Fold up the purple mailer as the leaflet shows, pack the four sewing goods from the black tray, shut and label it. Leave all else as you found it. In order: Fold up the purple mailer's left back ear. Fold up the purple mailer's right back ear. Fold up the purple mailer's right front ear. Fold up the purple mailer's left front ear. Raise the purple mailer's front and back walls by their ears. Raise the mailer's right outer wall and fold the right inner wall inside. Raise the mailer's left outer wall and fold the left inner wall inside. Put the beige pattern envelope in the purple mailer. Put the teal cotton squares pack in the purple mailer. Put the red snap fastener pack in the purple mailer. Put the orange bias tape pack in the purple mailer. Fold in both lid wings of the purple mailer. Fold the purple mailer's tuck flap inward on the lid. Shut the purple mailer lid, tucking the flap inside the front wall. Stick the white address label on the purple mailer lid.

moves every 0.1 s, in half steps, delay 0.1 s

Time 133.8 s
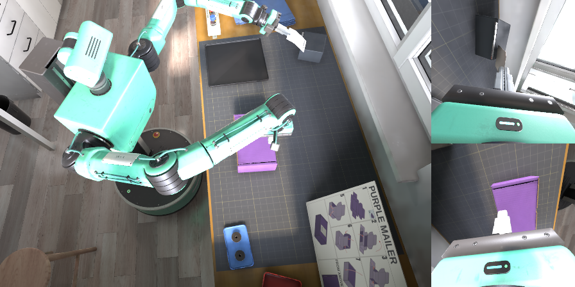C565 R532732351499600500400499497000e450678305 L567743493588539473538408490000e434720547

L447490390500498494500
L447492390500498494500
L447492390498498494500
L447490390498498496500
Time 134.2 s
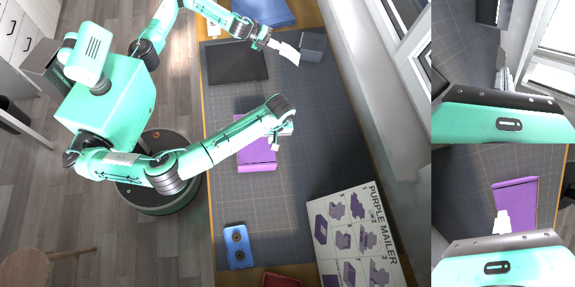C565 R532732351499600500400499497000e450678305 L557741473590536475535407491000e437720546

L447490390498498496500
L447490390500498494500
Re502504504 L447490390500498494500e577490463
L445490390498498494500
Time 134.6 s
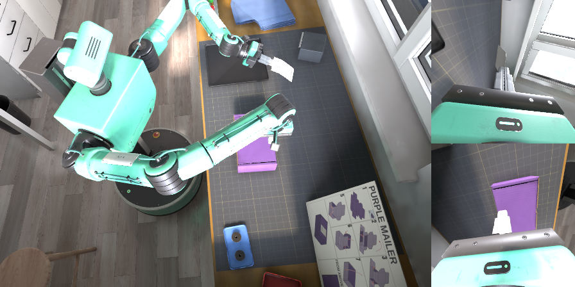C565 R532732351499600500400499497000e450678305 L545740447592532476531405493000e448719542

L445488392498498494500
L445492390500498496500
L447492390500498496500e609486409
L447490390498498494500e608486397
